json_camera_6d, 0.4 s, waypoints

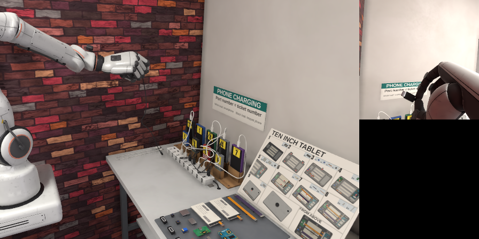R -158 -184 1240, 50 47 73, 85 -42 -31, 0, tips 24 57 155, 29 75 156, 9 64 89, -15 61 80, -31 59 73. Base. Camera 662, 3 -95 -32
{"arm": {"position": [-0.158, -0.184, 1.240], "rotation": [-0.167, -0.774, 0.610, 0.852, -0.425, -0.306], "gripper": 0.000, "thumb": [0.024, 0.057, 0.155], "index": [0.029, 0.075, 0.156], "middle": [0.009, 0.064, 0.089], "ring": [-0.015, 0.061, 0.080], "little": [-0.031, 0.059, 0.073]}, "base": [0.000, 0.000, 0.000]}

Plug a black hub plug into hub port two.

{"arm": {"position": [-0.145, -0.226, 1.221], "rotation": [-0.442, -0.468, 0.765, 0.605, -0.785, -0.132], "gripper": 0.000, "thumb": [0.026, 0.070, 0.148], "index": [0.029, 0.064, 0.150], "middle": [0.009, 0.064, 0.089], "ring": [-0.014, 0.061, 0.080], "little": [-0.031, 0.059, 0.073]}, "base": [0.000, 0.000, 0.000]}
